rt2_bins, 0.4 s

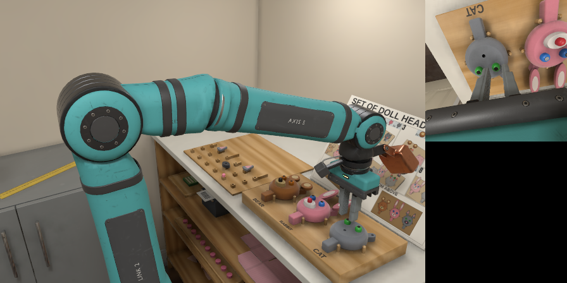R 534 35 109, 0 0 -100, -17 98 0, 21. Base. Camera -10 -617 666, 28 87 -41, 95 -32 -3

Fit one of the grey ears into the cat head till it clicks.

0 118 184 136 128 128 117 166 128 128 128
